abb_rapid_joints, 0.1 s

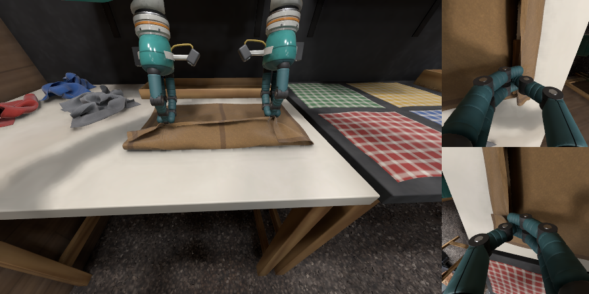R joints 84 37 -67 65 94 -100 46, 503 -140 57, -33 1 -95, 94 -2 -33, 0, tips 0 0 143, 12 -3 145, -12 0 146. L joints 81 31 -60 65 87 -103 49, 494 103 51, -33 0 -94, -94 0 33, 0, tips 0 1 143, 12 3 145, -12 4 145. Torso joints 471. Base. Head -3 40. Camera 193 -4 212, 77 -4 -64, -5 -100 0
T_ROB_R: MoveAbsJ [83.6,37.4,-67.0,65.1,93.9,-99.7,45.6], vmax, fine, tool0;
T_ROB_R: g_MoveTo 0.0;
T_ROB_R: Set_thumb [0.0,-0.3,143.5];
T_ROB_R: Set_index [11.5,-3.4,145.0];
T_ROB_R: Set_middle [-11.5,-0.4,145.6];
T_ROB_L: MoveAbsJ [80.8,31.5,-60.1,64.8,87.4,-103.3,48.6], vmax, fine, tool0;
T_ROB_L: g_MoveTo 0.0;
T_ROB_L: Set_thumb [0.0,1.2,143.2];
T_ROB_L: Set_index [11.5,3.3,145.1];
T_ROB_L: Set_middle [-11.5,3.6,144.9];
Set_torso [471.2];
Set_base [0.0,0.0,0.0];
Set_head [-2.9,40.0];

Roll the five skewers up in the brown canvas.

T_ROB_R: MoveAbsJ [84.0,35.6,-67.3,60.9,93.6,-99.9,43.0], vmax, fine, tool0;
T_ROB_R: Set_thumb [0.0,19.5,130.6];
T_ROB_R: Set_index [11.5,-19.0,135.5];
T_ROB_R: Set_middle [-11.5,-18.0,135.4];
T_ROB_L: MoveAbsJ [81.3,30.4,-60.4,61.6,86.8,-102.9,46.5], vmax, fine, tool0;
T_ROB_L: Set_thumb [0.0,-18.9,130.0];
T_ROB_L: Set_index [11.5,19.6,135.2];
T_ROB_L: Set_middle [-11.5,19.5,135.4];
Set_base [-0.1,0.2,0.0];
Set_head [-2.8,39.8];
